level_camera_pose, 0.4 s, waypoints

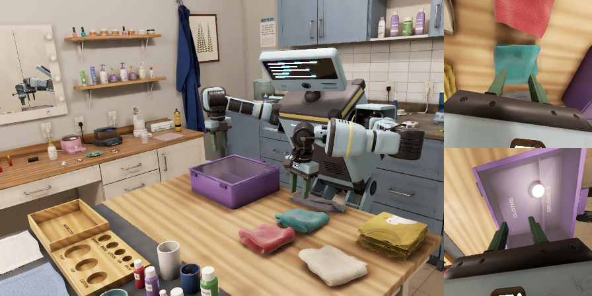R -37 404 1455, 0 100 1, 78 -1 63, 43. L 231 491 1111, -7 99 8, -55 -10 83, 45. Base. Camera 619, -2 27 96, 100 7 0
R491601614500600501578499563043 L558623528493599508445490583045 B500500500

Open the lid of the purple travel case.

R490601614500600501578499563043 L557623528493599508445490583045 B469498499
